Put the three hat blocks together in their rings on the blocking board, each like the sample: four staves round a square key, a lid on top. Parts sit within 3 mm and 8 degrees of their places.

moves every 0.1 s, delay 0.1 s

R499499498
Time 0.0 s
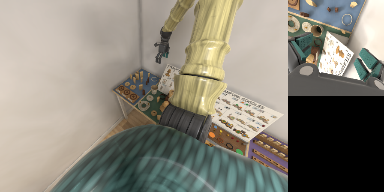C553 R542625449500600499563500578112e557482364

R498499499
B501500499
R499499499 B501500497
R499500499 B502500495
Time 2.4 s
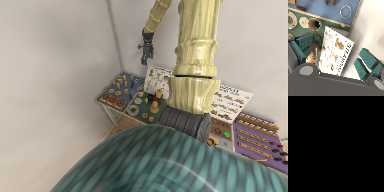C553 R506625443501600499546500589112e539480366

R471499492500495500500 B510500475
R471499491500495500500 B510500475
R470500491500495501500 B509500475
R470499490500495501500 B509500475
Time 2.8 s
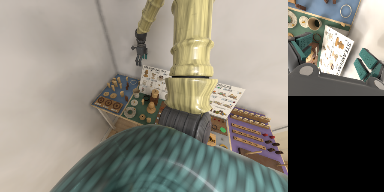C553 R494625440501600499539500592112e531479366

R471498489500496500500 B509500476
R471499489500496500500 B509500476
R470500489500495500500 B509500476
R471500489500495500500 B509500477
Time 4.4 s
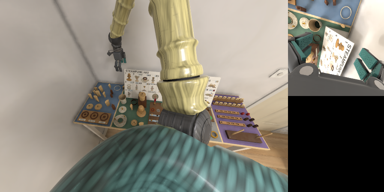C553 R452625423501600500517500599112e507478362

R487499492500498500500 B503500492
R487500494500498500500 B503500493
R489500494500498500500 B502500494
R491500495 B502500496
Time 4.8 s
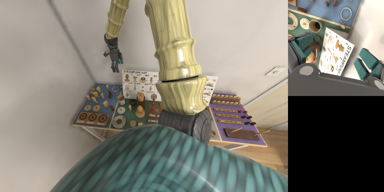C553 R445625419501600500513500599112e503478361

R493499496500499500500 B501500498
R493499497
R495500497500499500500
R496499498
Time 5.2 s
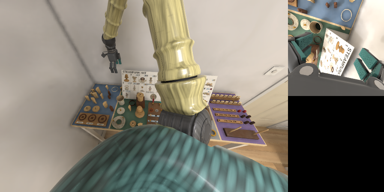C553 R442625418501600500511500599112e501479360

R497499499
hold
hold
hold
R493502498500499500460
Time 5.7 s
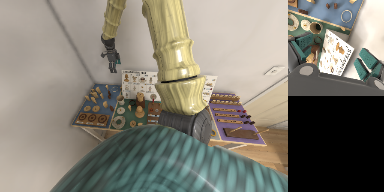C553 R441625417501600500511500599112e500479360

R484506496500497500460
R473514494499495500460
R465522492499494500460
R460526491499493500460
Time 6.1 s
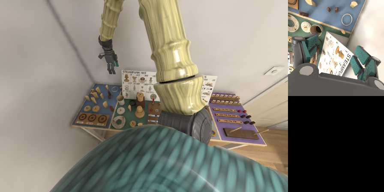C553 R435628416501600499507501600084e496482362

R459527491499493500466
R459528490500493501500
R458529490500493501500
R458530490499493500500
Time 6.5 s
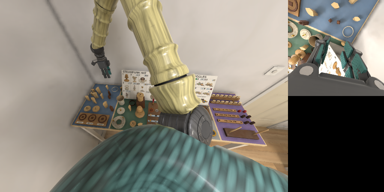C553 R418640412502600498496502600039e482492365

R458530491499493500500
R459530491499492501500
R459530491500492501500
R460530491500493501500
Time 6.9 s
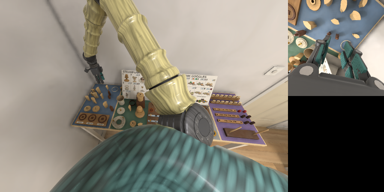C553 R400653408502600496485504599038e468506367

R459531490499493501500
R460531491499493501500
R460531491500493500500
R463530492500494500500
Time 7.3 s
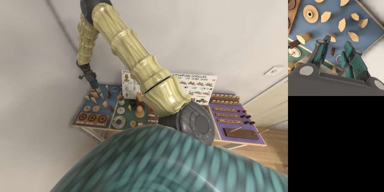C553 R385665405503600495476505597038e455522367

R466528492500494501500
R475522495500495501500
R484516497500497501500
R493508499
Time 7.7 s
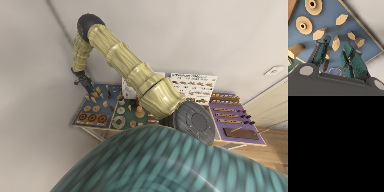C553 R369678401504600494466506594038e445538365

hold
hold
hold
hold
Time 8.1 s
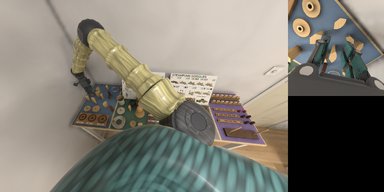C553 R366680401503600494466506594039e444540364

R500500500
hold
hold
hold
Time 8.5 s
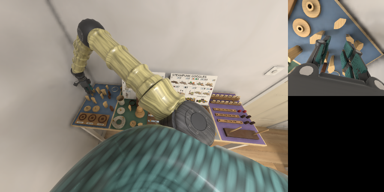C553 R367681401503600495466506594038e444540364

R504496502499500503500
R510492505498501507500
R518491510496503513500
R525493512493503517500
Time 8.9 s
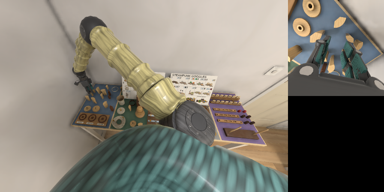C553 R369679402498600493466506594038e448538367

R530494516492503521500e568495545
R531497516493504523500e572501543
R529499515493504522500e574511540
R527500514494504520500e571521536
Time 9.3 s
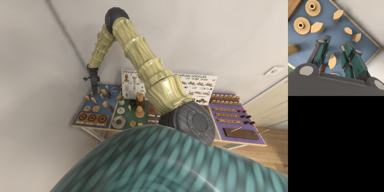C553 R380677408470594485469505595038e474535384

R521503511496503516500e560525528
R514505507497502511500e544524519
R507504503
R503501501
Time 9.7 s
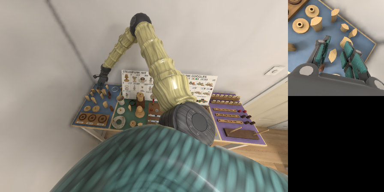C553 R388678413448583481472505596038e498543396

R500499500500500501500
hold
R500500499
R499501499
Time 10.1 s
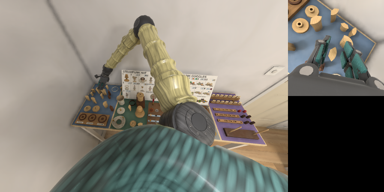C553 R390678414447582481472505596038e501545397

R499507498
R500512498
R501515498500501500500
R500513500
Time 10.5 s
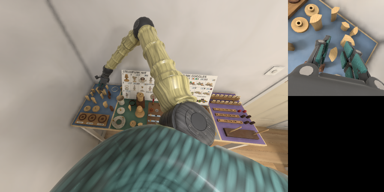C553 R390681413447582480472505596038e500547397

R500511499
R500507499
R500503499
hold
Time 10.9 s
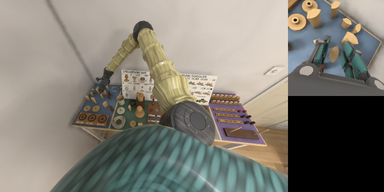C553 R390686413447582481473505596038e500551397

hold
R500500499500500500479
hold
hold
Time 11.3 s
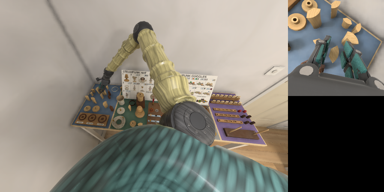C553 R390686413446582481473505596030e500551398

hold
hold
R500499500500500500493
R500499500500500500504
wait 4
R500490499
R500479499
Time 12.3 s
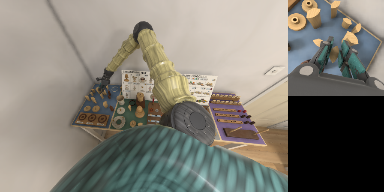C553 R390686413446582481473505596023e500551398

R500465499
R500455498501499498500
R500449495502497494500
R500448490503496489500
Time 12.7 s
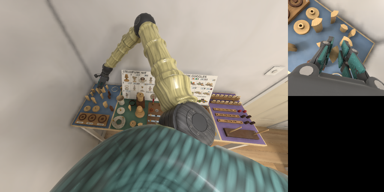C553 R390673412447583481473505596023e501540396

R501451480503492486500
R503456471504487486500
R505468461504482488500
R505479454504479491500
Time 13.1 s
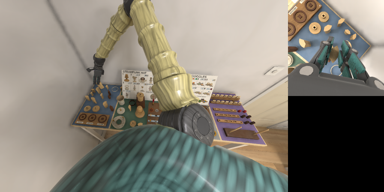C553 R391653405463591480463505593023e492515384

R505491450503477493500
R505499448502475495500
R505506447501475497500
R505511448500476499500e486499493
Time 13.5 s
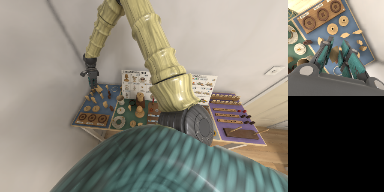C553 R393647385480595476435505576023e485505376

R506516449499477500500e486505497
R506520451498477500500
R505523452496478501500
R505526454494479502500
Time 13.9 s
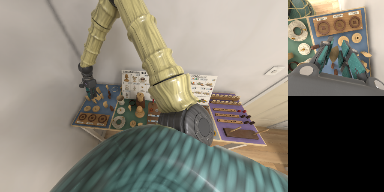C553 R396653366489595471415506553023e479507374

R505529457492480503500
R504532460490482503500
R503535466488485503500
R503535473486488503500
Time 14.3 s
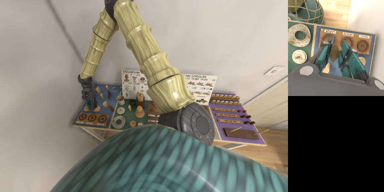C553 R398666344498591458402507520023e475521380

R502529484488493502500
R501521494491498502500
R500510498495500501500
R500503499
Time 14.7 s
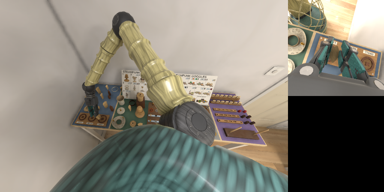C553 R399679336501582443400506507023e477541387

hold
hold
R500501501
R500503501501500500500
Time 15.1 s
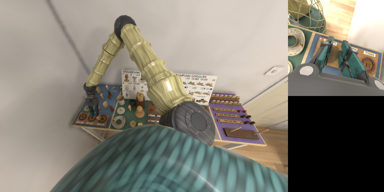C553 R399679336501582442400506507023e477543388

R500504501
R500504500
R500504499
R500505499
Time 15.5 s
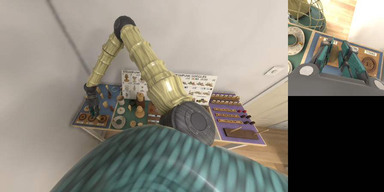C553 R399681337501582443400506507023e477543388

R500505500
R500504500
hold
hold
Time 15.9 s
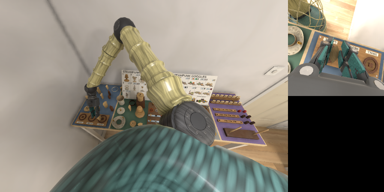C553 R399683337501582443400506507023e476545388

R500501500500500500514
R500501500500500500506
hold
hold
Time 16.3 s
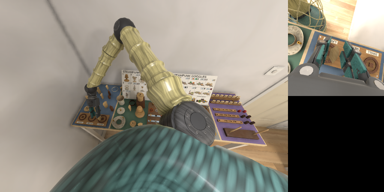C553 R399683337501582443400506507037e476545388

R499497499
R499490500
R499482504501500500509
R495476517504501499500
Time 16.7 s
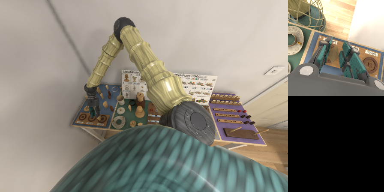C553 R399682337501582443400506507029e477544388

R490475530507503499500
R485481541509504499500
R483489548511504498500
R483495552511505498500
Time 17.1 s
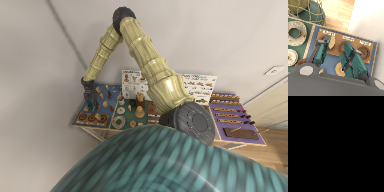C553 R395672349499587451401506511038e477534386

R483499552512505498500
R483502551512505498500
R482504552512505497500
R482506552512505497500
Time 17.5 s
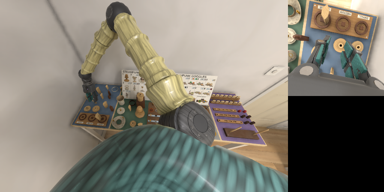C553 R387671371499594465402506519038e472530381

R483507552512505497500
R484509551512505497500
R483510551512505497500
R484511549512505497500
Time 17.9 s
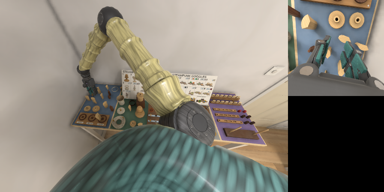C553 R380674393502598481404507527038e462534377

R485512544511504498500
R488512534509503498500
R493510522506502498500
R497506511
